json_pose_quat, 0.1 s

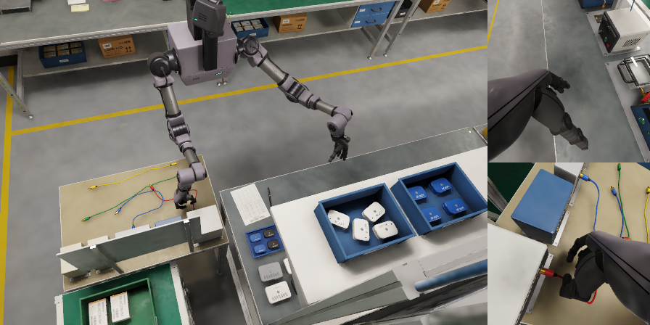R 566 -272 77, 27 44 -86, -19 -85 -49, 12, tips 15 27 108, 23 65 109, 5 43 74, -11 40 66, -27 37 60. L 645 511 225, 43 -35 -83, 9 -90 43, 96, tips 15 12 123, 26 -106 124, 5 -106 125, -16 -106 122, -40 -102 103. Base. Camera 1203 -380 1561, -45 27 -85, 38 92 9
{"right": {"position": [0.566, -0.272, 0.077], "rotation": [0.243, -0.956, 0.127, -0.108], "gripper": 0.012, "thumb": [0.015, 0.027, 0.108], "index": [0.023, 0.065, 0.109], "middle": [0.005, 0.043, 0.074], "ring": [-0.011, 0.040, 0.066], "little": [-0.027, 0.037, 0.060]}, "left": {"position": [0.645, 0.511, 0.225], "rotation": [0.203, 0.953, 0.092, 0.206], "gripper": 0.096, "thumb": [0.015, 0.012, 0.123], "index": [0.026, -0.106, 0.124], "middle": [0.005, -0.106, 0.125], "ring": [-0.016, -0.106, 0.122], "little": [-0.040, -0.102, 0.103]}, "base": [0.000, 0.000, 0.000]}

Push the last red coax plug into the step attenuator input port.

{"right": {"position": [0.554, -0.285, 0.087], "rotation": [0.257, -0.961, 0.007, -0.103], "index": [0.022, 0.066, 0.110]}, "left": {"position": [0.644, 0.511, 0.225], "index": [0.026, -0.105, 0.124]}}
